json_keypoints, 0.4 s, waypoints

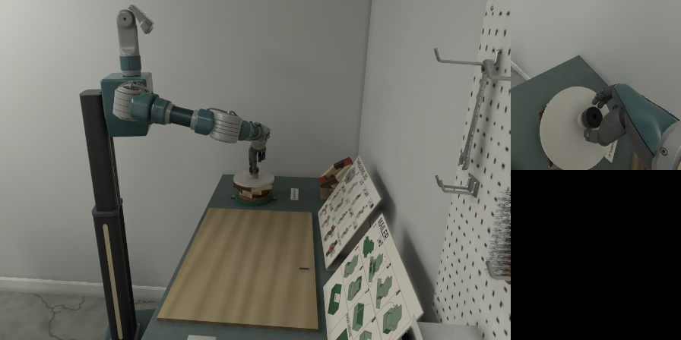R 525 123 1009, 1 0 -100, 2 100 0, 52, tips 15 13 124, 24 80 125, 6 81 126, -10 40 66, -22 40 59. Base. Camera 321 -1610 1648, 11 93 -35, 99 -12 0
{"arm": {"points": [523.5, 123.2, 1128.6, 523.8, 87.4, 1008.5, 525.3, 159.6, 1008.7], "thumb": [14.7, 13.4, 124.3], "index": [23.7, 80.4, 125.1], "middle": [6.0, 80.7, 125.5], "ring": [-10.0, 40.1, 65.7], "little": [-21.7, 39.5, 59.2]}, "base": [0.0, 0.0, 0.000]}

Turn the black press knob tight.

{"arm": {"points": [522.3, 123.1, 1128.3, 531.6, 88.6, 1008.2, 514.6, 158.8, 1008.5], "thumb": [14.6, 12.9, 124.3], "index": [24.2, 80.7, 125.1], "ring": [-10.0, 40.2, 65.3], "little": [-21.5, 39.6, 59.2]}}
